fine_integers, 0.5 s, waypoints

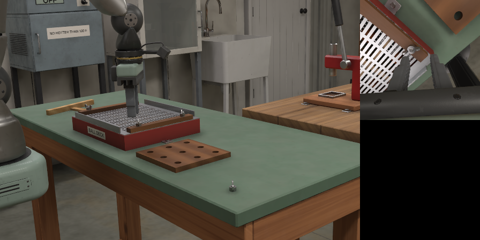R 368 -79 97, 0 0 -100, -67 -74 0, 30. Base. Camera -276 -1129 369, 58 78 -24, 79 -61 -5
36814,-7931,9671,-29289,11326,53,2956,0,0,0

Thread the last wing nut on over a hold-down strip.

35950,-22682,9696,-31352,1970,59,2956,1,-2,-1
